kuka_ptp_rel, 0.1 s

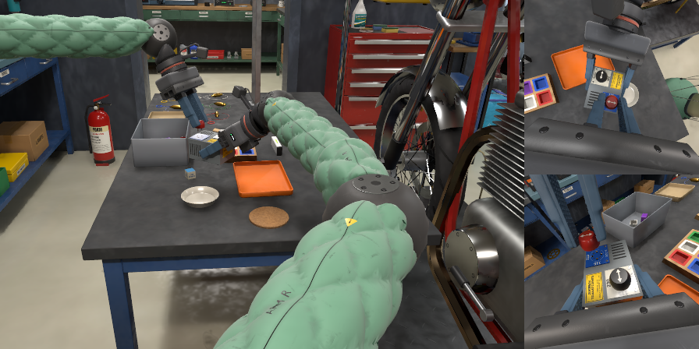R joints 93 -16 -93 49 -38 56 -64, 771 539 109, -32 75 -58, 92 39 0, 70. L joints -31 110 31 95 131 -69 -57, 746 563 178, 20 -46 -87, -92 -40 1, 23. Torso joints 497. Camera 217 -294 506, 59 69 -43, 77 -64 2

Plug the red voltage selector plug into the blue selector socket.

R: GRIP(59.9)
L: PTP_REL {A1 -0.06, A2 0.03, A3 -0.03, A4 0.08, A5 -0.01, A6 0.13, A7 0.04}
L: GRIP(0.0)
